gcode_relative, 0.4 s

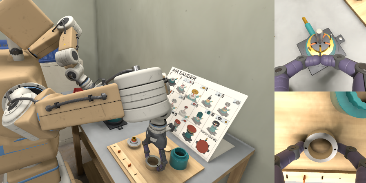R 379 -372 27, 0 0 -100, -1 -100 0, 51, tips 0 -34 146, 0 34 146. L 363 -21 86, 54 -28 -79, -47 -88 0, 0, tips 0 7 130, 0 -7 130. Base. Camera 39 -721 524, 53 74 -41, 83 -56 5

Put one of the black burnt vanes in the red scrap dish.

T1 G91 G1 X0.3 Y0.0 Z-0.2 A0.0 B0.0 C0.0 S58.1
T1 M100 (thumb) 0.0 -18.4 3.1
T1 M100 (index) 0.0 25.0 4.9
T2 G91 G1 X5.2 Y52.4 Z25.4 A1.3 B2.4 C0.5 S0.3
